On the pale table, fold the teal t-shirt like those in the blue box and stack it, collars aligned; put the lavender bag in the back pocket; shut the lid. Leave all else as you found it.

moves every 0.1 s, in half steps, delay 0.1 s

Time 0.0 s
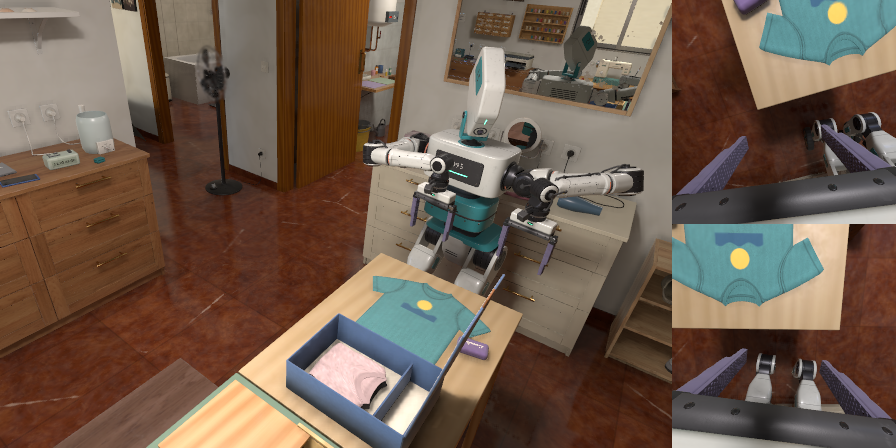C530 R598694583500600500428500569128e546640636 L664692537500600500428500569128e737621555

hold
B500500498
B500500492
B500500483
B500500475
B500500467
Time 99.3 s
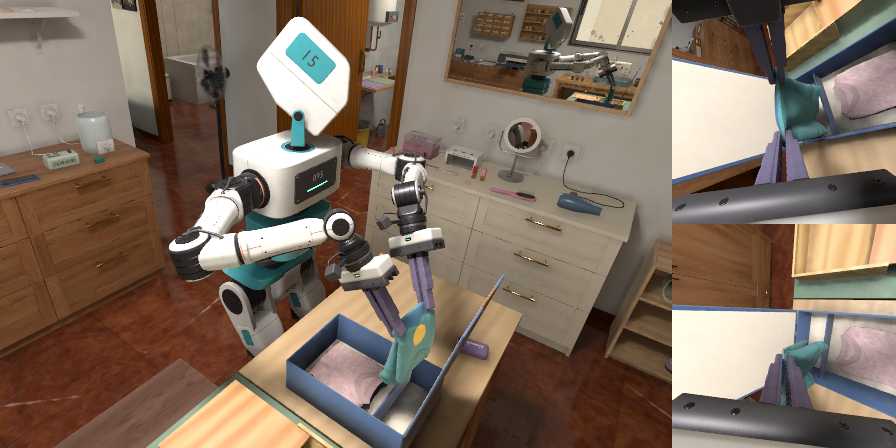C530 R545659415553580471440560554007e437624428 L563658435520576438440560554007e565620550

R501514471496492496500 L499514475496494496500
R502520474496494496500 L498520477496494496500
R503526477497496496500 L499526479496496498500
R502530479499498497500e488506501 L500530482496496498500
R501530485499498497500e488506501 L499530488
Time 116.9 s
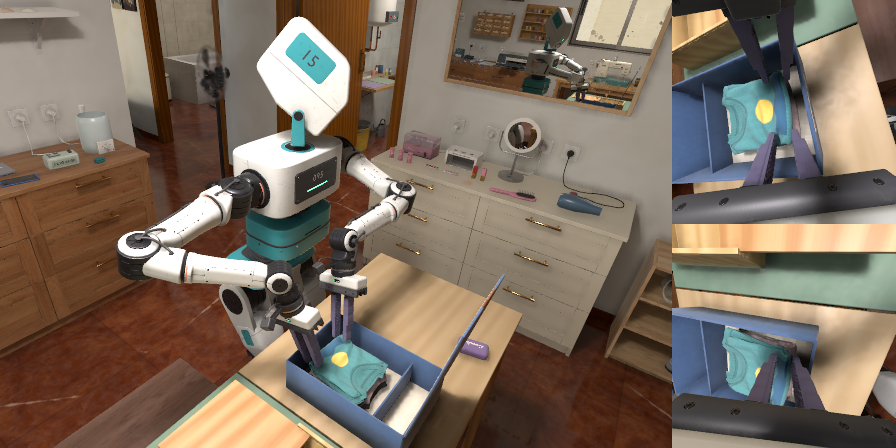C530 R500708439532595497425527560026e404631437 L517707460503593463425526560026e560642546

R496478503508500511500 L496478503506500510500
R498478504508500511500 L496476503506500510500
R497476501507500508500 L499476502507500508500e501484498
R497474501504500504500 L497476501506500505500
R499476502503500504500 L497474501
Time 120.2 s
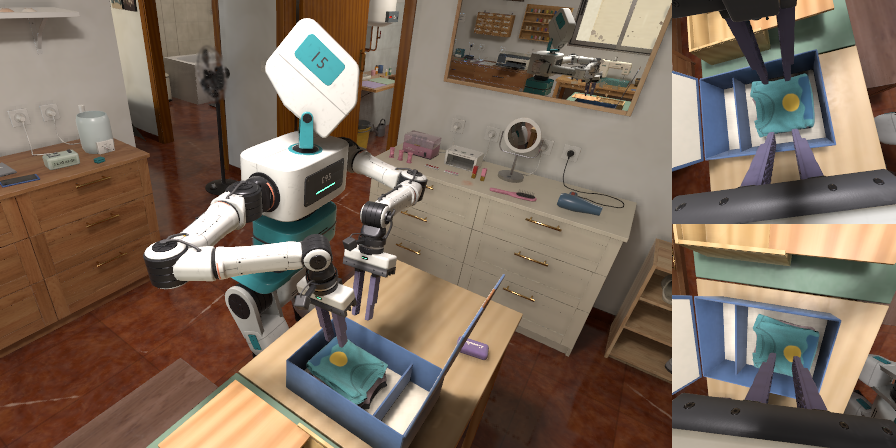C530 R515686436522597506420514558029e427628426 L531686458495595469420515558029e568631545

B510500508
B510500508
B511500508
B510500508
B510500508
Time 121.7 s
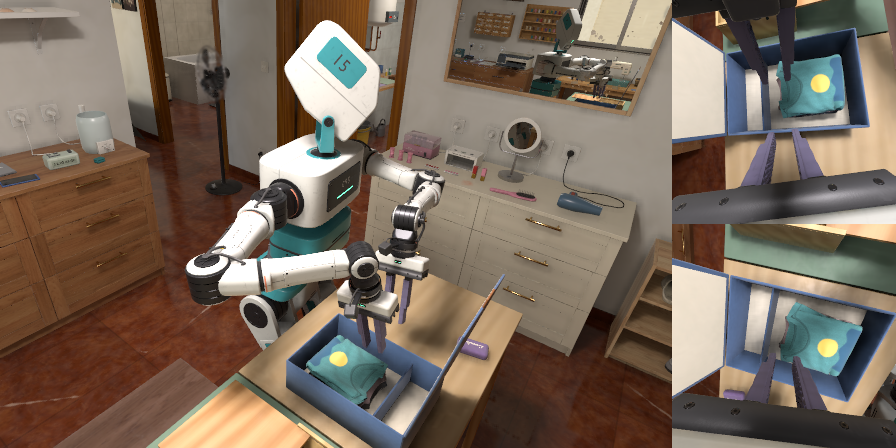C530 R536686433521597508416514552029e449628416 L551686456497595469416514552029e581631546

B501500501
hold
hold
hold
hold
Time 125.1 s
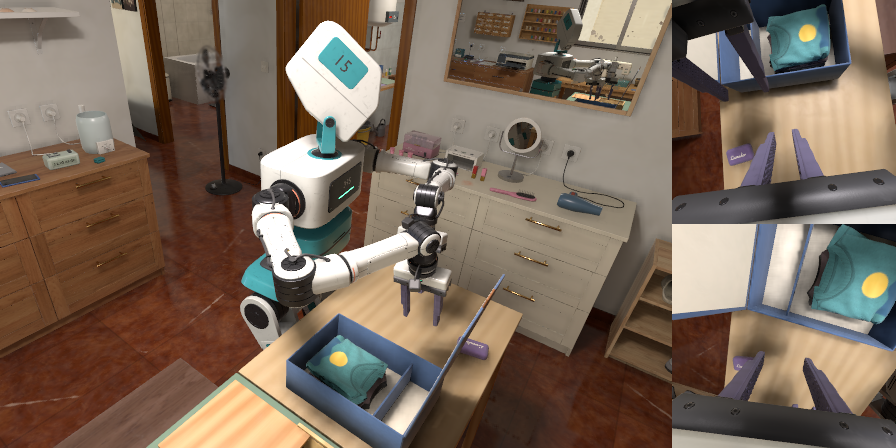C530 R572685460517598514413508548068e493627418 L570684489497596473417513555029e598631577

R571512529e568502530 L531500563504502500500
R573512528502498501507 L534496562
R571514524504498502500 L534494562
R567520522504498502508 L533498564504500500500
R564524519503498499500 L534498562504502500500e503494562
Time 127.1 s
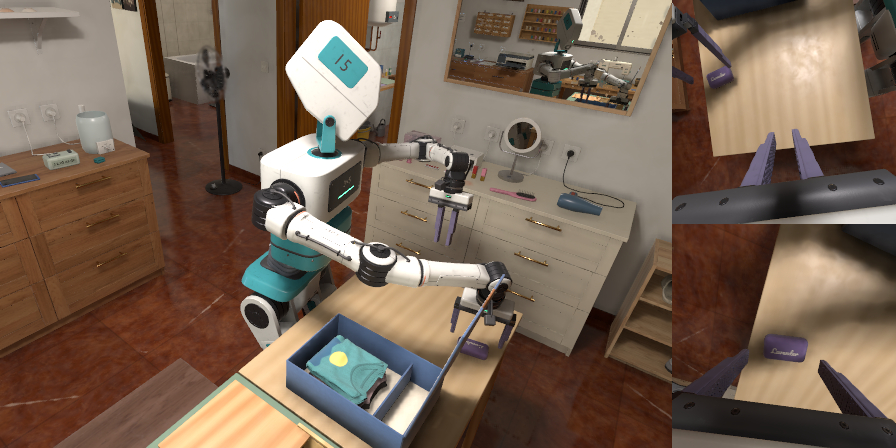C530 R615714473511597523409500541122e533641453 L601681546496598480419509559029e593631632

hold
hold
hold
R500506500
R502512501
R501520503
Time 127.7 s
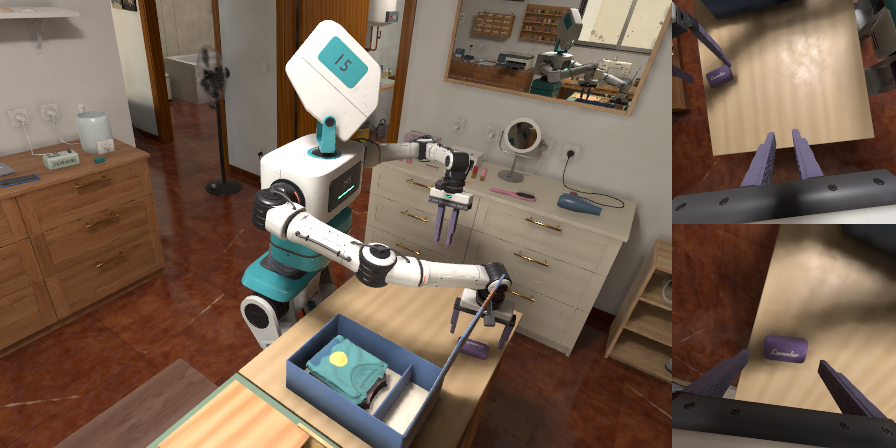C530 R615715473511597523409500541122e533642453 L601681546496598480419509559029e593631632

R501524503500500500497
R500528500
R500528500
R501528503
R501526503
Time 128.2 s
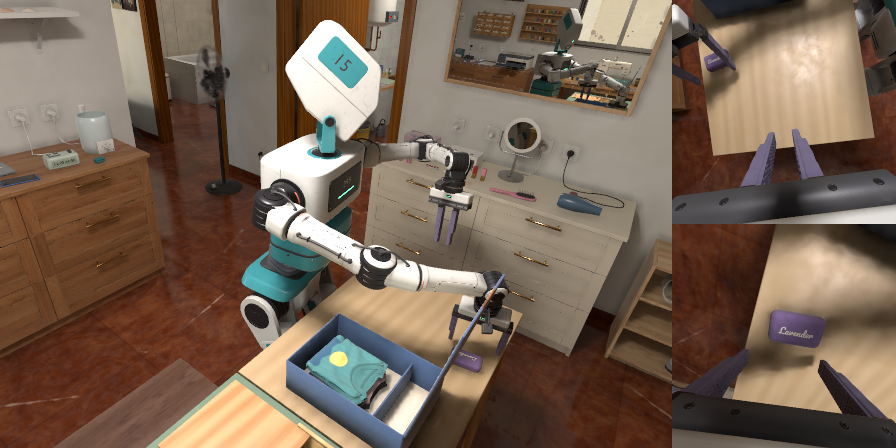C530 R615722473511597523409500541121e534644455 L601681546496598480419509559029e593631632

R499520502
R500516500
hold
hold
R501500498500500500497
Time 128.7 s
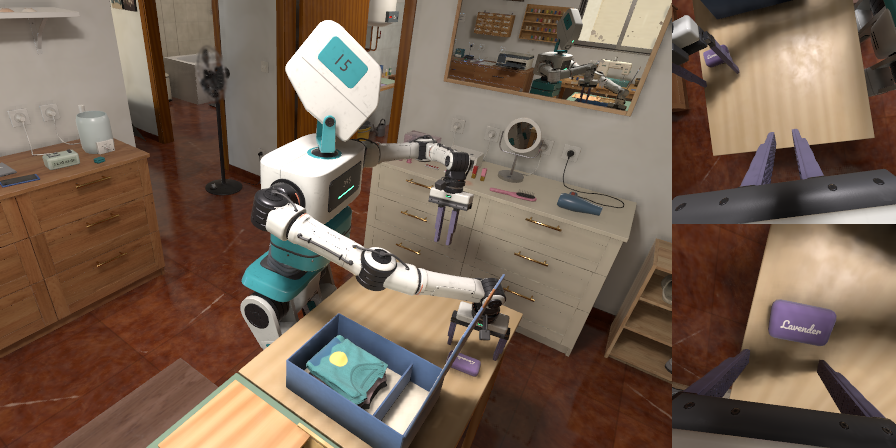C530 R615727474511597523409500541119e534647457 L601681546496598480419509559029e593631632

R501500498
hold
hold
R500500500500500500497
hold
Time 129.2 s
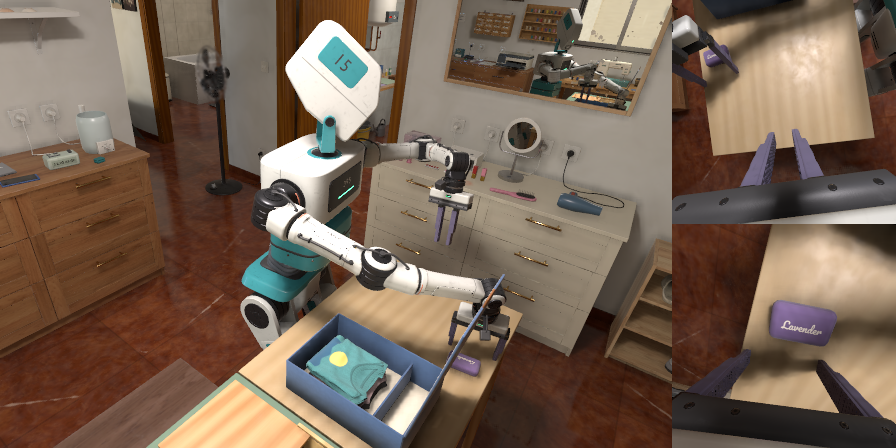C530 R615727474511597523409500541116e534647458 L601681546496598480419509559029e593631632

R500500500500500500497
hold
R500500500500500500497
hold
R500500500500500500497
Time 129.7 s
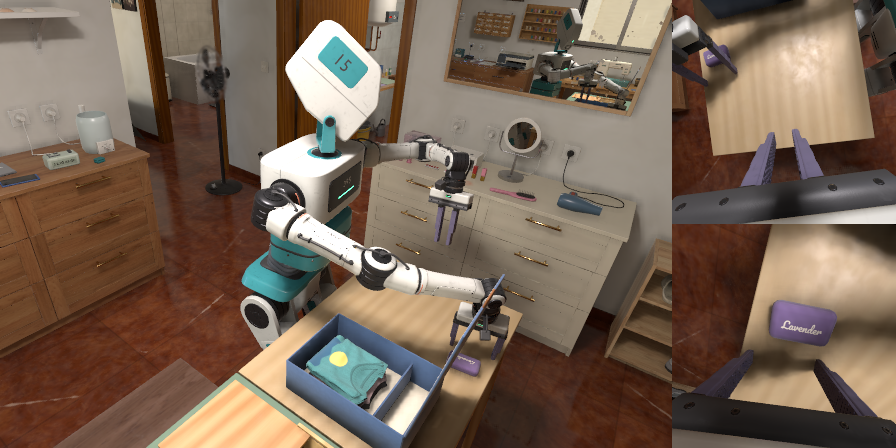C530 R615727474511597523409500541107e534647458 L601681546496598480419509559029e593631632

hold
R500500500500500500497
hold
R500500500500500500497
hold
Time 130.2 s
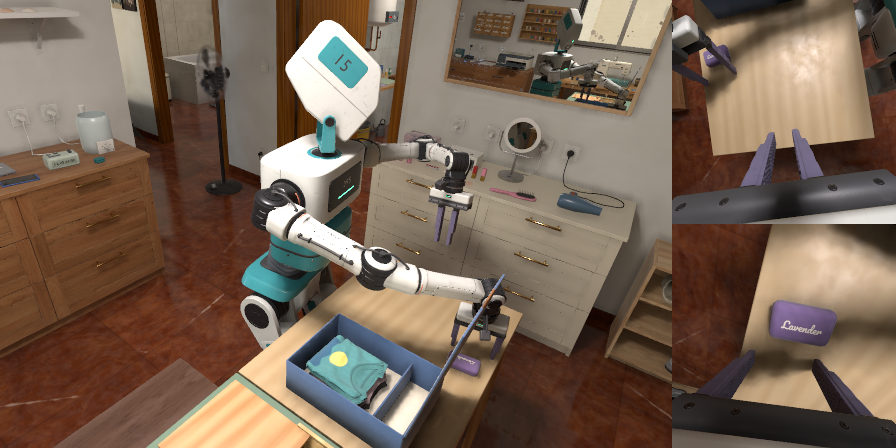C530 R615727474511597523409500541101e534647458 L601681546496598480419509559029e593631632

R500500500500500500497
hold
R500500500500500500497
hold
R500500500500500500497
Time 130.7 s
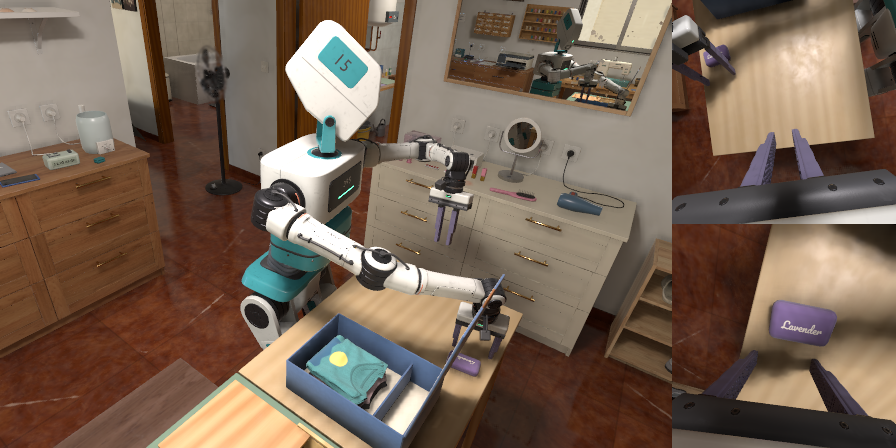C530 R615727474511597523409500541092e534647458 L601681546496598480419509559029e593631632

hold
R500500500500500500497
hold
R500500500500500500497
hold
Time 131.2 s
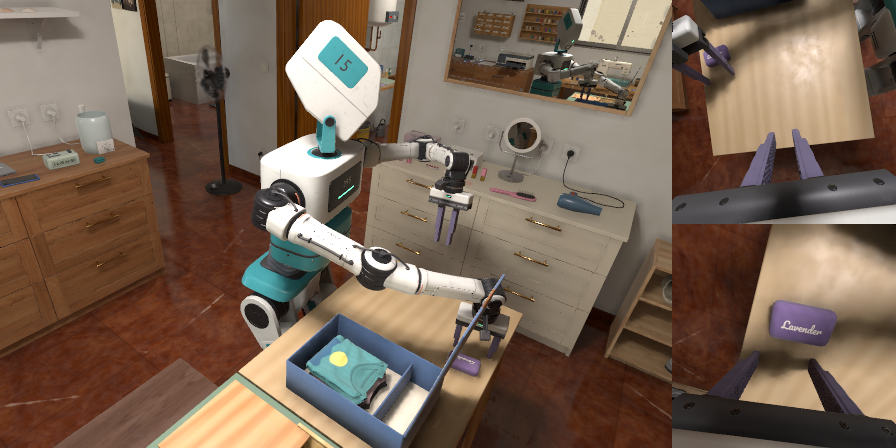C530 R615727474511597523409500541086e534647458 L601681546496598480419509559029e593631632

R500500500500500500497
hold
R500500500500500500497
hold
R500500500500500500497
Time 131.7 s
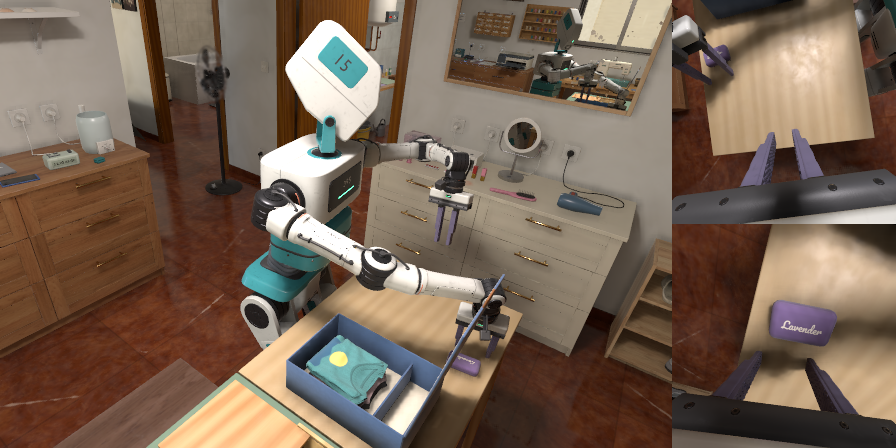C530 R615727474511597523409500541077e534647458 L601681546496598480419509559029e593631632

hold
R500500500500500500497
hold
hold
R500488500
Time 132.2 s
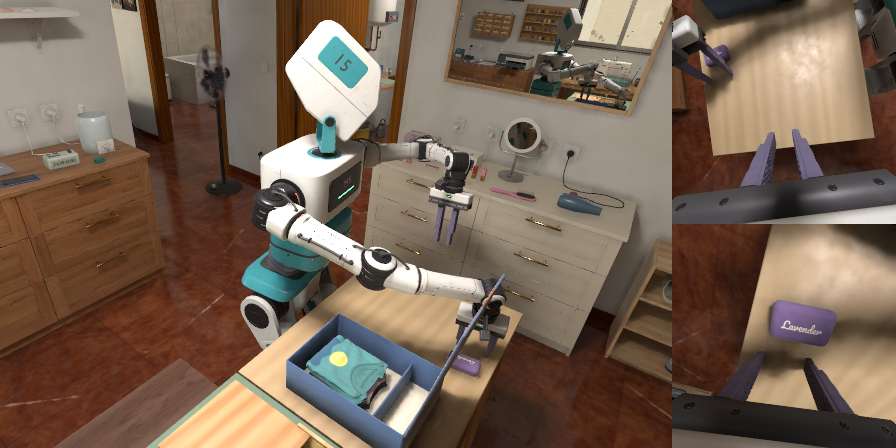C530 R615727474511597523409500541071e534647458 L601681546496598480419509559029e593631632

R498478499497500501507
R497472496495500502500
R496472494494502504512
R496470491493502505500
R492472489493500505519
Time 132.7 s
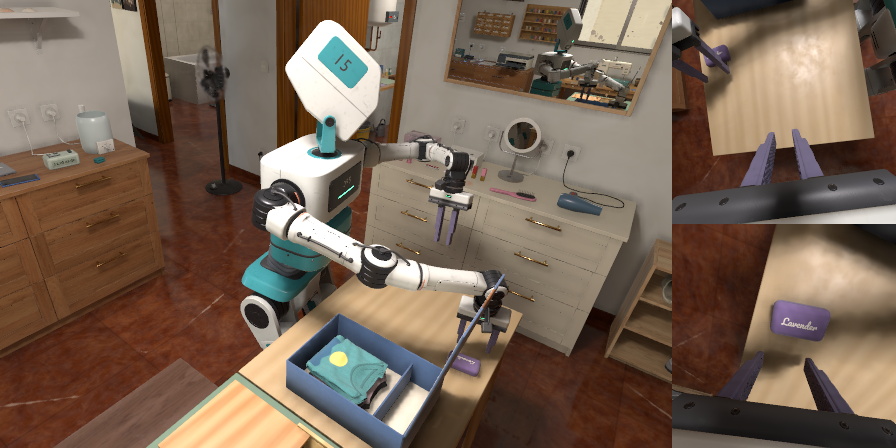C530 R615720472509598519409500542071e535642456 L601681546496598480419509559029e593631632

R488476487492500503500
R488478483492502503525
R487484480491502504500
R486490479491502504524
R484494479491502504500
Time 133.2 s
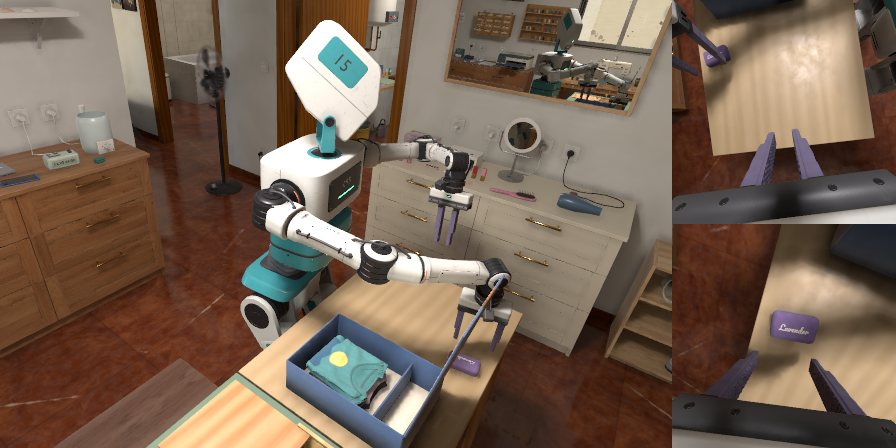C530 R612714469506599512410500543096e534639453 L600681546496598480419509559029e593631632

R482500478493500505506
R483504476493500505500
R485506477492500503505
R485508481492502503500
R487510482494502504500
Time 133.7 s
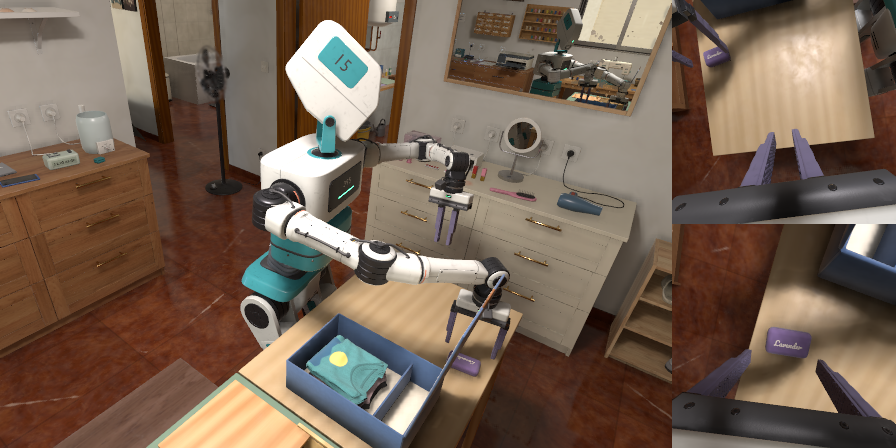C530 R607715462502600503410501543114e532638450 L601681546496598480419509559029e593631632

R490510484496500503500
R493508487496500503500
R496504494
R498500499500500500503
R500500500500500500500
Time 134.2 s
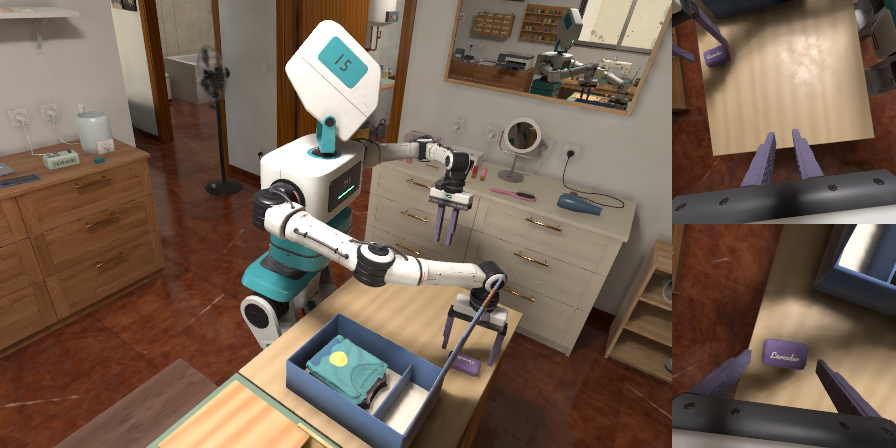C530 R605717459500600500410500544114e531638449 L601681546496598480419509559029e593631632

hold
hold
hold
R499504502
R499510502500500500497
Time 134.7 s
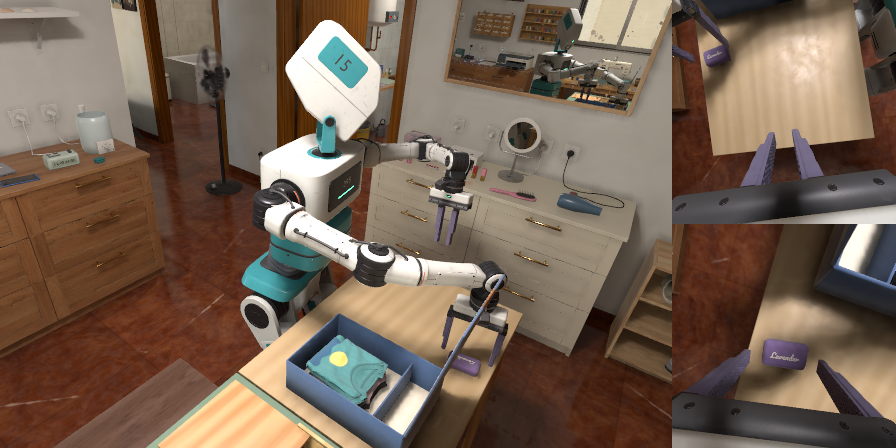C530 R605717459500600500410500544117e531638449 L601681546496598480419509559029e593631632

R500514500
R500516500
R498518499500500500497
R499520497500502500495
R501522498
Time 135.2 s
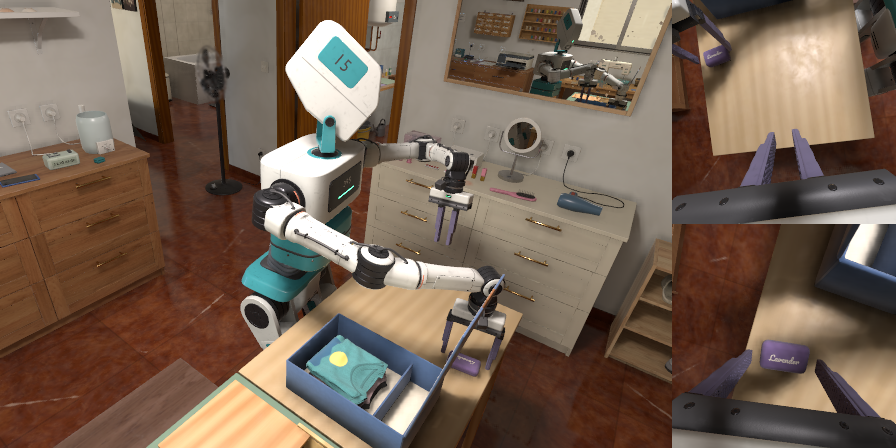C530 R605722459500600500411500545109e531641450 L600681546496598480419509559029e593631632

R500522500
R498520499
R498516499
R500512500
R500510500500500500497
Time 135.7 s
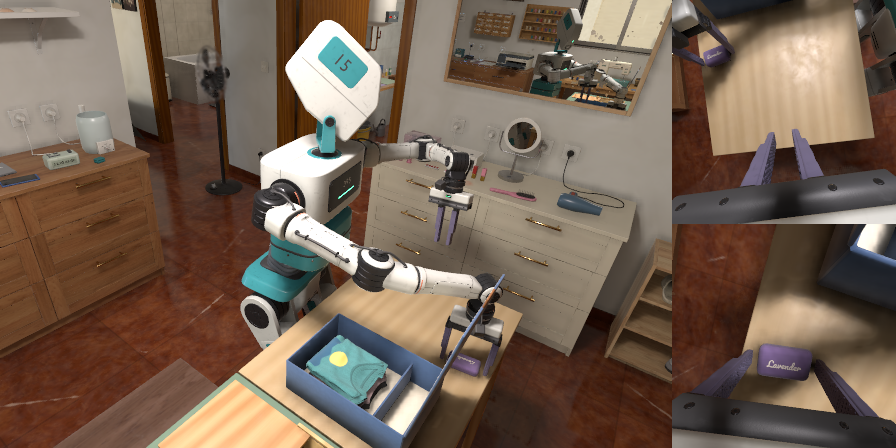C530 R605726458500600500411500545109e532643451 L600681546496598480419509559029e593631632

R500506500
hold
hold
R500500500500500500492
hold
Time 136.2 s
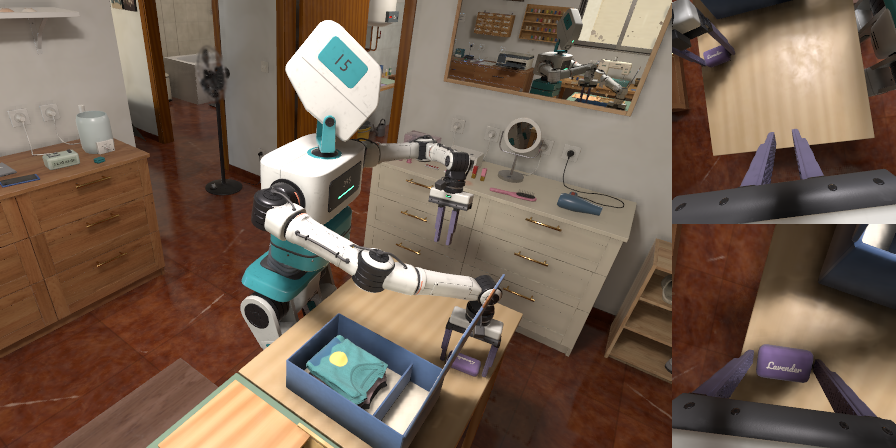C530 R605727458500600500411500545098e532644451 L601681546496598480419509559029e593631632

hold
hold
R499500502500500500496
hold
R500500500500500500496
hold
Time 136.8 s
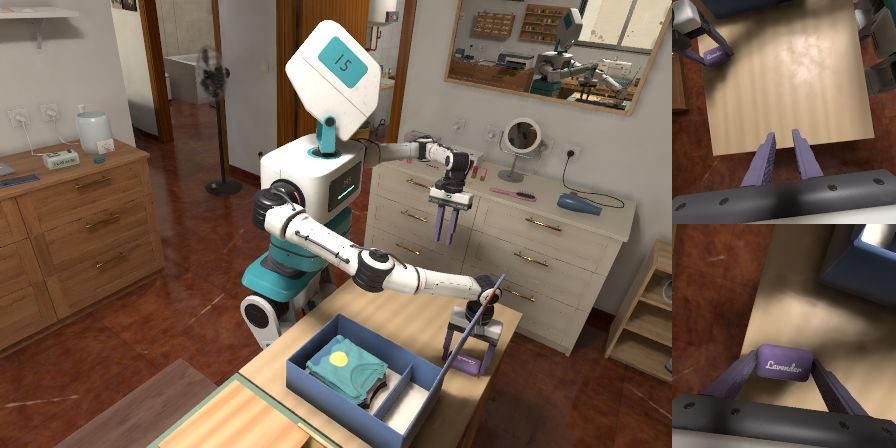C530 R605727459500600500411500545090e532644451 L601681546496598480419509559029e593631632

R500500500500500500495
hold
hold
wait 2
R500500500500500500496
hold
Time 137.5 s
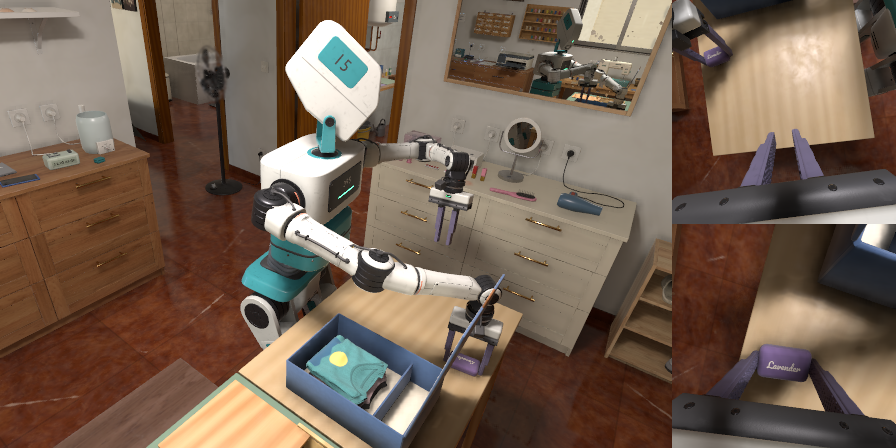C530 R605727459500600500411500545085e532643451 L601681546496598480419509559029e593631632

hold
hold
R500494500
R500486500
R500478500
R500472500
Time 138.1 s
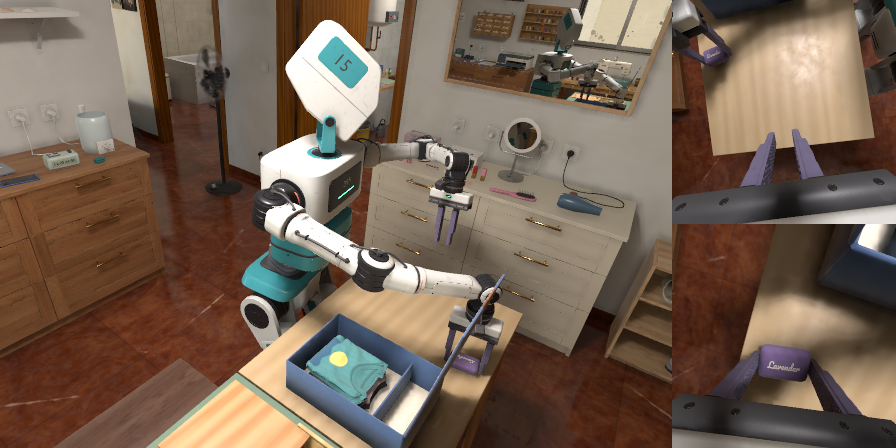C530 R605726459500600500411500545083e532643451 L601681546496598480419509559029e593631632

R499468502
R496468503
R496468504
R497470505
R496474504
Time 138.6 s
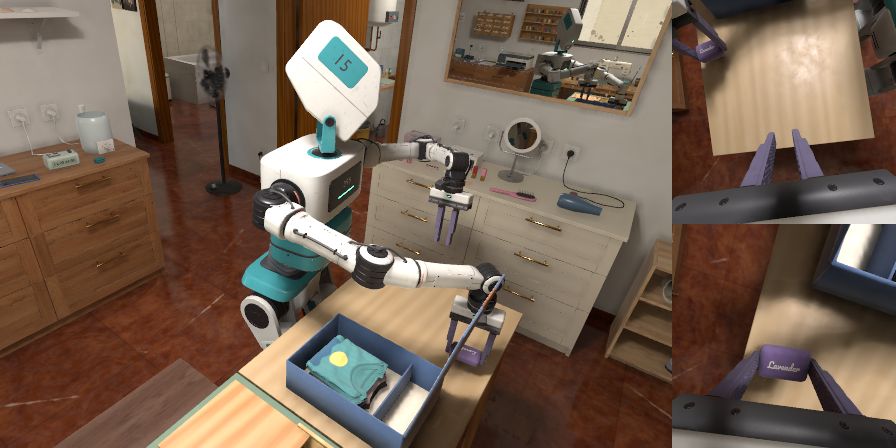C530 R604717459500600500411500545083e530638448 L600681546496598480419509559029e593631632

R495476506
R495480506
R495484506
R496488504
R497492505
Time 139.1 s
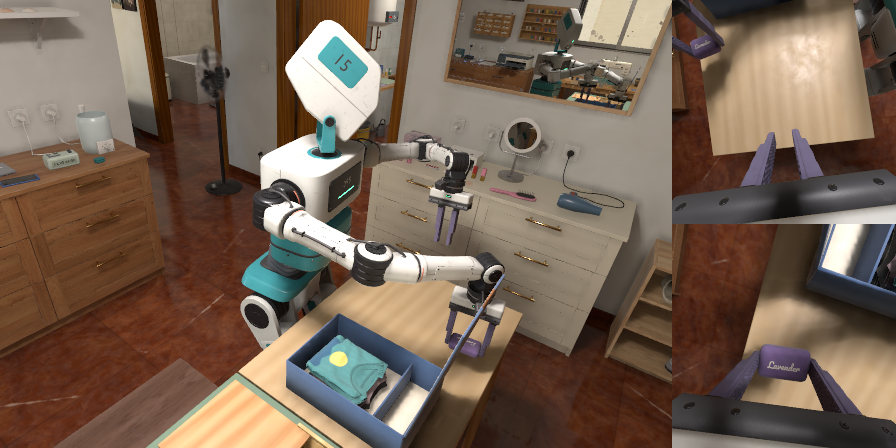C530 R603711461500600500411500545083e529635446 L601681546496598480419509559029e593631632

hold
hold
hold
R495492502500496500500
R489484504498492499500
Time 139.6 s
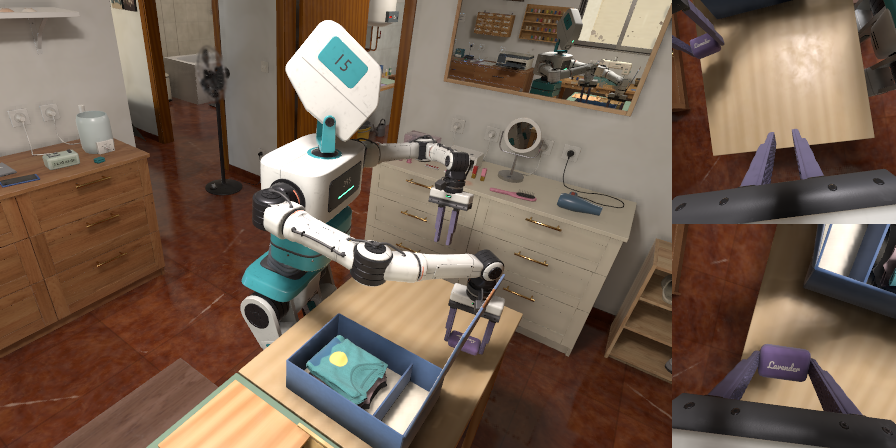C530 R602710462500600500410500544083e529634445 L601681546496598480419509559029e593631632

R487476504498490499500
R485476504500488500500
R485472504500488500500
R482470504500486500500
R479470503500484500500
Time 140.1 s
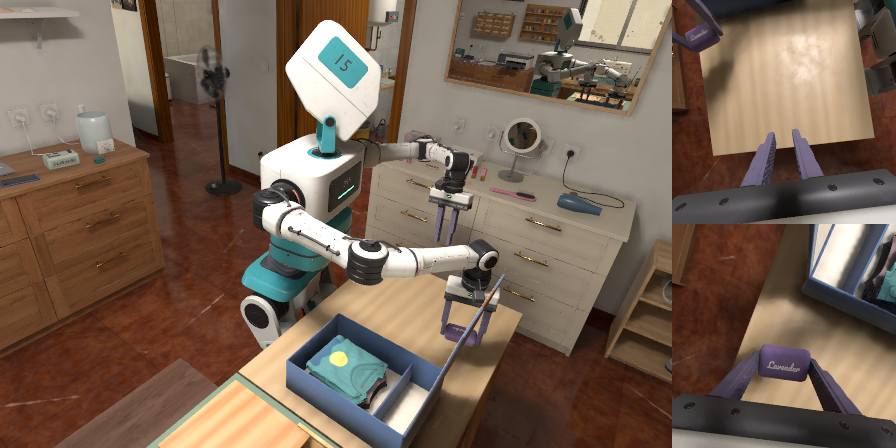C530 R598703463501600499406501533083e525630440 L601681546496598480419509559029e593631632

R477470502498484499500
R476470499498482499500
R477472497500480500500
R476476495500478500500
R474480494498478499500
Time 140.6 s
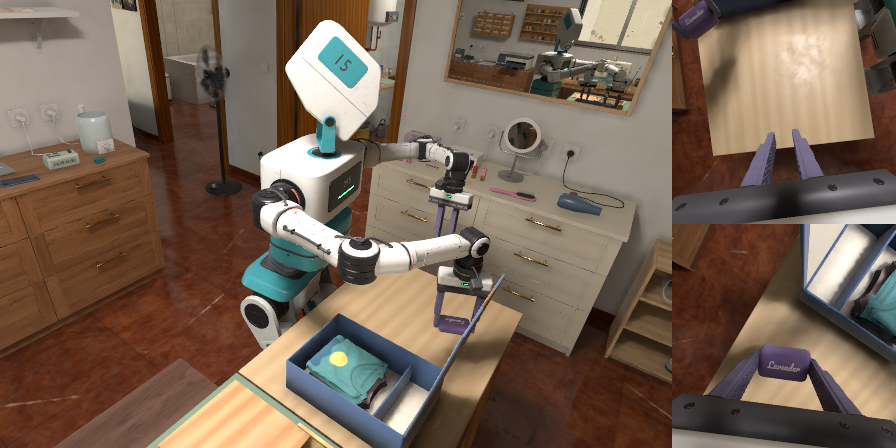C530 R591695462502600498401503515083e520626435 L601681546496598480419509559029e593631632

R473486491498478499500
R473488487498476499500
R470490483498474499500
R466490479496472498500
R462492472496470498500
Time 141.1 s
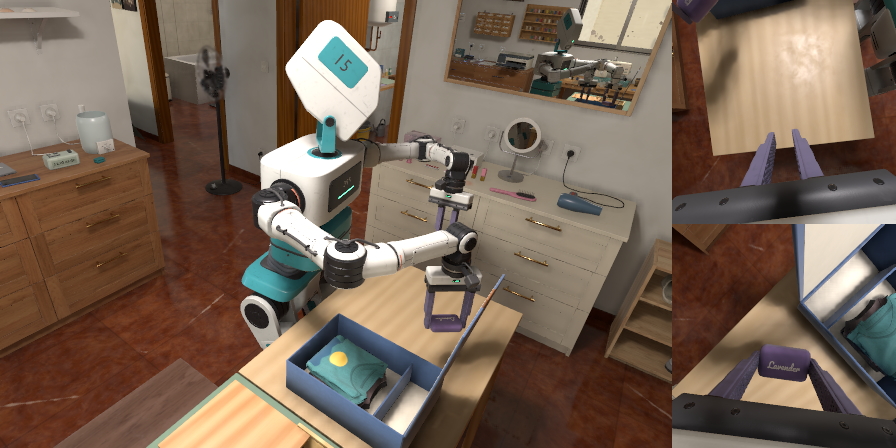C530 R584692459505600497400504493083e514625430 L601681546496598480419509559029e593631632

R462492470496470500500
R461494467496470500500
R460494464496470500500
R462496461496472498500
R463496462496472498500
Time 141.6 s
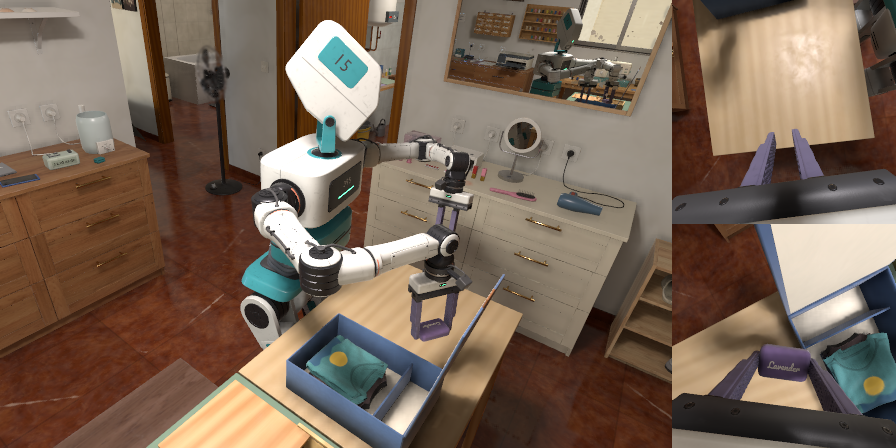C530 R573690450507600494407505464083e501624422 L601681546496598480419509559029e593631632

R468498462497474501500
R471498461496476503500
R473500460496476500500
R476502459496476500500
R477504457496478500500
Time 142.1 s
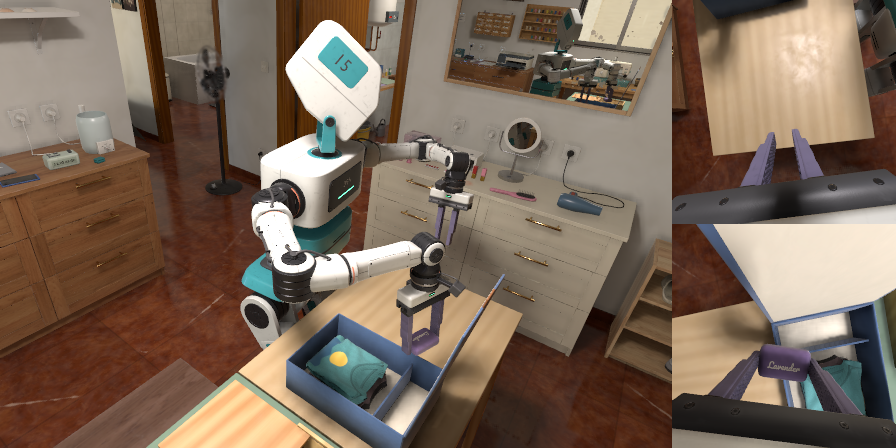C530 R564689437510599493420504440083e486625416 L600681546496598480419509559029e593631632

R479504456496480500500
R481504457497480501500
R482504460497482501500
R485506463497484501500
R488506465497486501500
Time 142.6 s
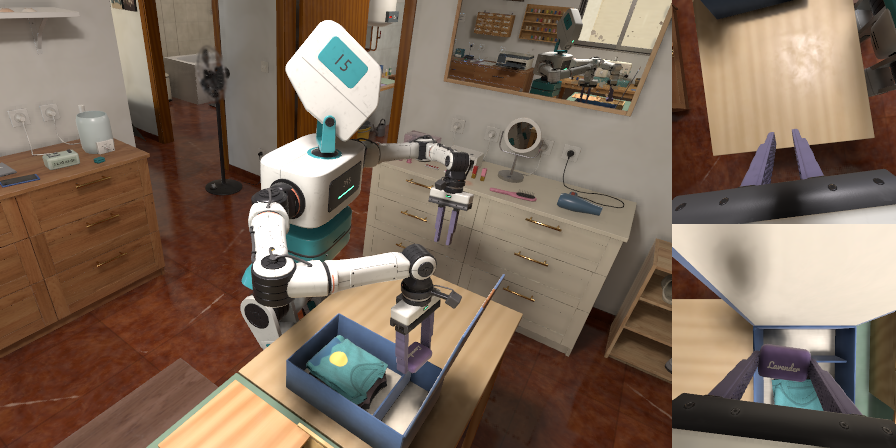C530 R559690427511599492431502427083e479626415 L601681546496598480419509559029e593631632

R491508469497490501500
R493508474498492499500
R494512477498492499500
R495516479499494502500
R497520483499496502500
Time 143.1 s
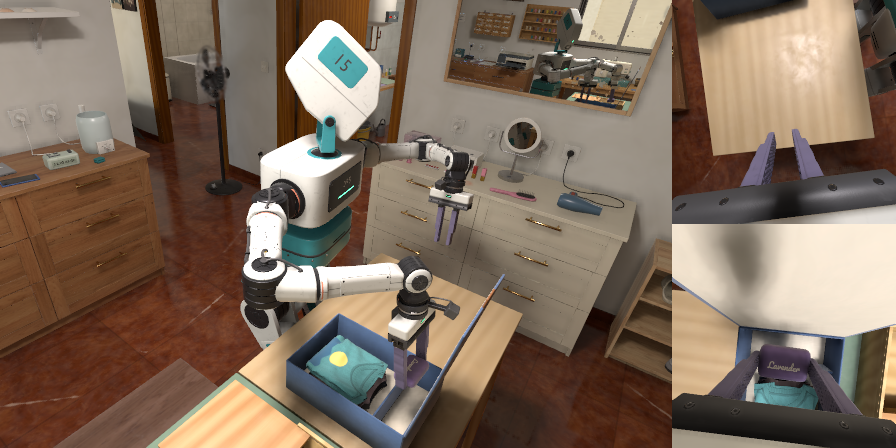C530 R556694418511599492439500421083e474627414 L600681546496598480419509559029e593631632

R500522487
R497522487500498500500
R499518488500498500500
hold
R500502500
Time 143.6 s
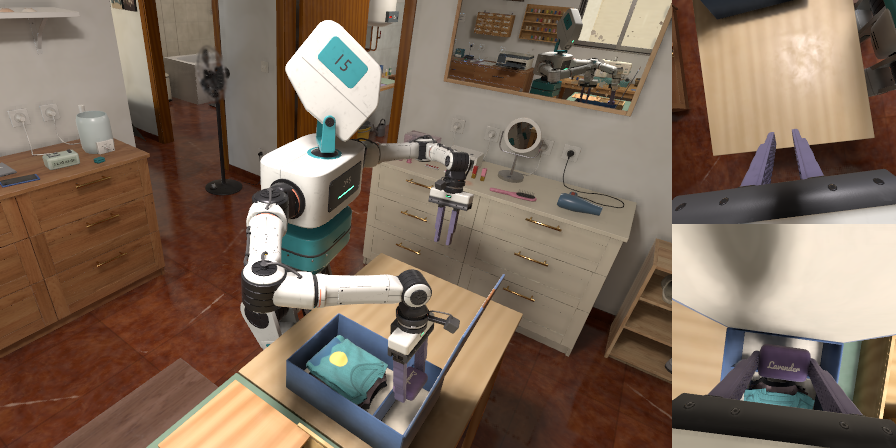C530 R556699415511599492441500420083e474629414 L600681546496598480419509559029e593631632

hold
hold
R500504500
R500508500
R500514500
R500518500
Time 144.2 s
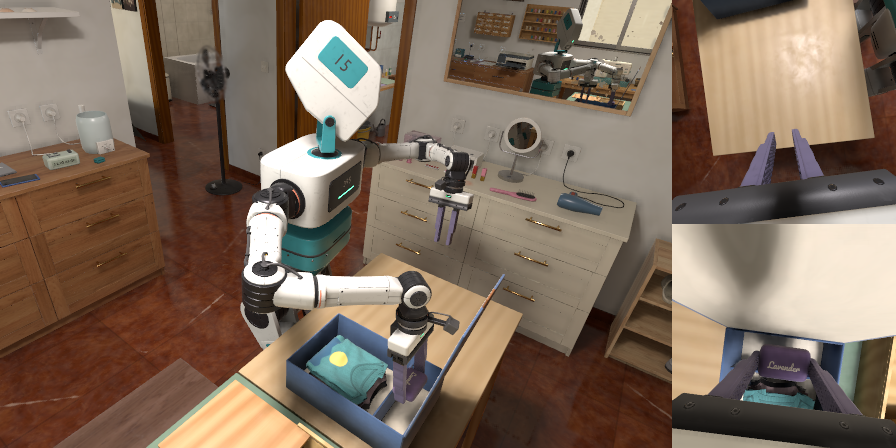C530 R556700415511599492441500420083e474630414 L601681546496598480419509559029e593631632

R500522500
R500524500e504502500
R500528500e504500500
R502530501
R500532500
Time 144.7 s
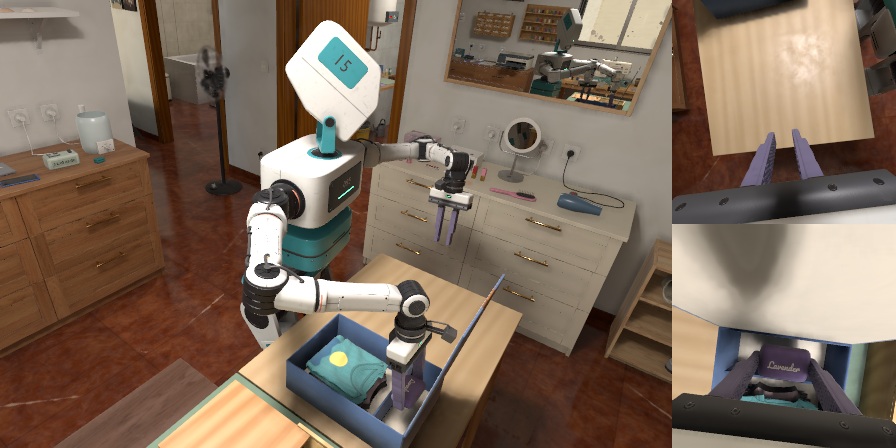C530 R556707415511599492441500420083e475631414 L600681546496598480419509559029e593632632

R500532500
R500534500502498501500
R501534498
R500532500
R500530500
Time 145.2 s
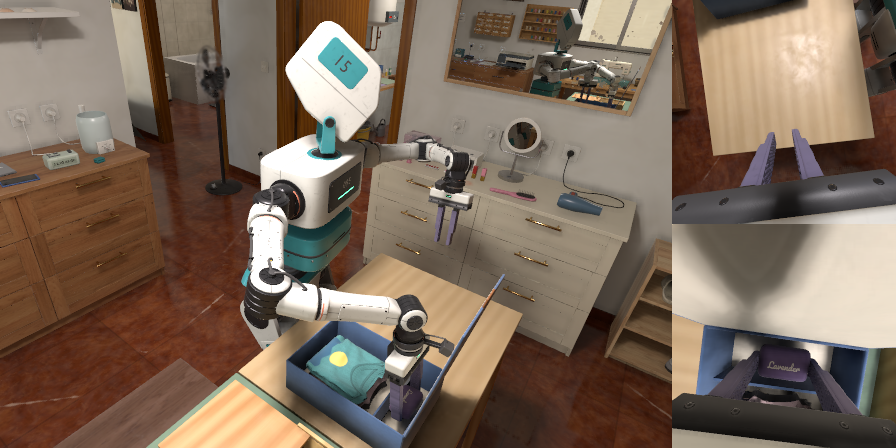C530 R556716415511599493441500419083e476634414 L601681546496598480419509559029e593632632

R500530500
R500526500
R500522500
R500518500
R500514500499500502500
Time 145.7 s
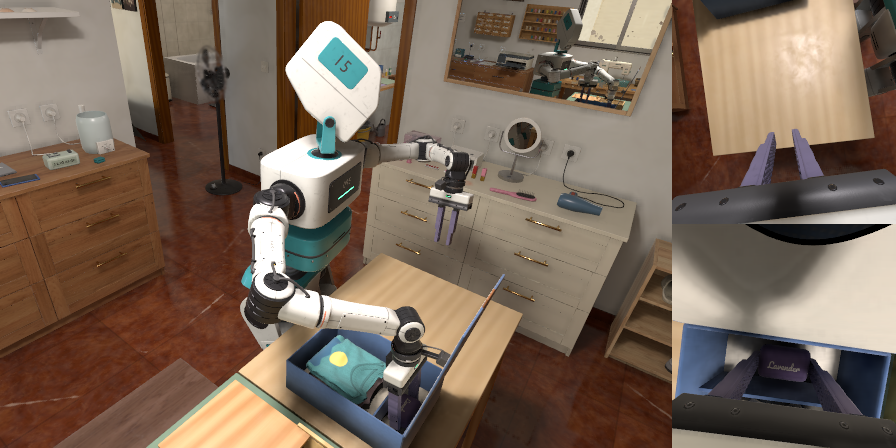C530 R556724415511599493441500419083e477637415 L600681546496598480419509559029e593632632

R500510500
hold
hold
R500502500500500500521
hold
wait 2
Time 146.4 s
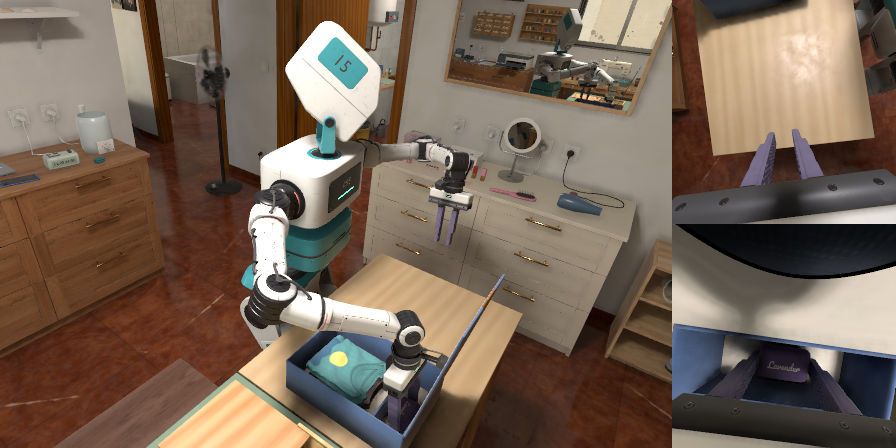C530 R556725415510599493441500419083e478637415 L600681546496598480419509559029e593632632

hold
hold
R500496500
R500488500
R500478500
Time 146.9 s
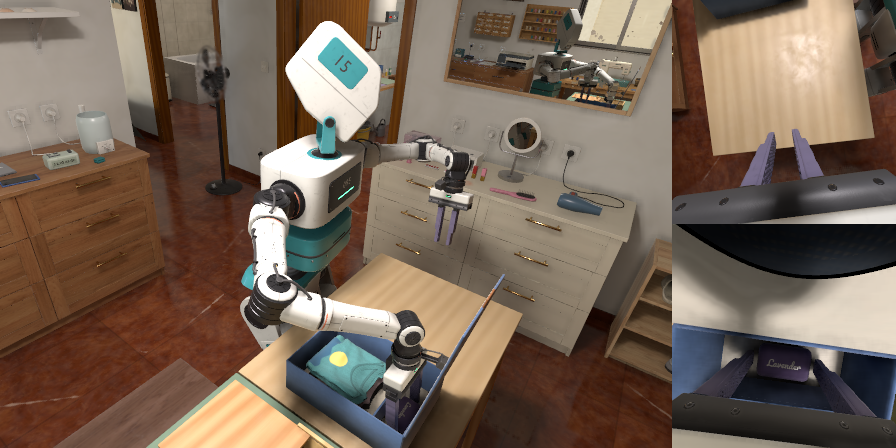C530 R556725415510599492441500419104e478637415 L601681546496598480419509559029e593632632

R500468500
R500460500
R500456500
R498452499
R497450501
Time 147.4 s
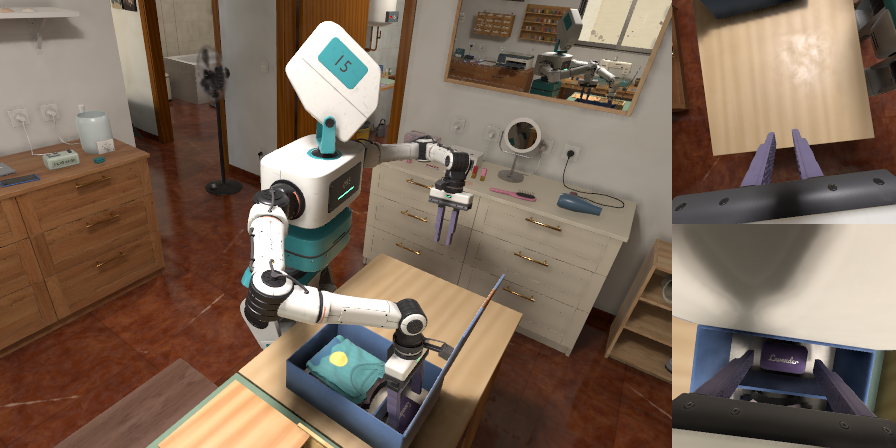C530 R556716415510599492441500419104e476634414 L601681546496598480419509559029e593632632

R497450501501500498500
R497452501
R496454500
R495458502
R495460502498500499500
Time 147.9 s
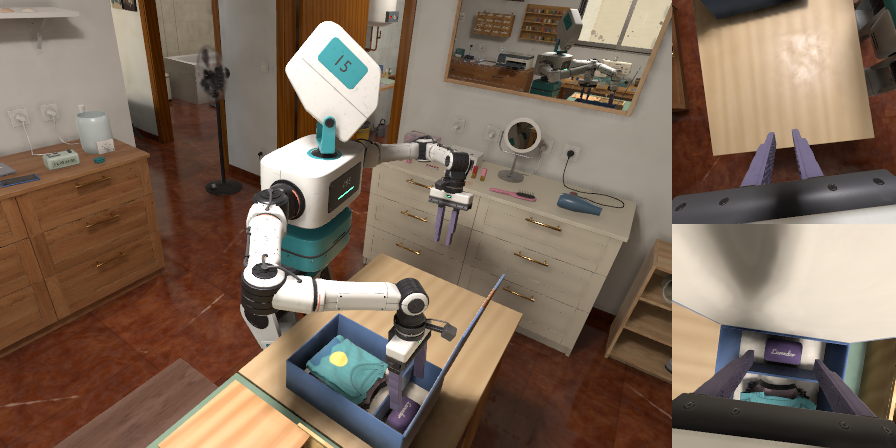C530 R555702415511599493441501419104e473630414 L600681546496598480419509559029e593632632

R495466502
R496470500
R496474500
R496480500e496488500
R497484501e496490500
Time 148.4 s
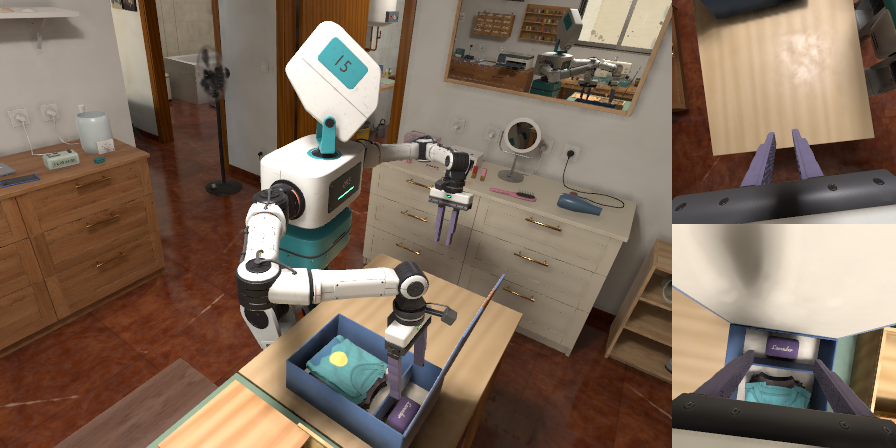C530 R554693416511599492441500419104e471627414 L601681546496598480419509559029e593632632

R497490501e496492500
R497496501
hold
hold
hold
R496496500500502500500 L498488481497500501503
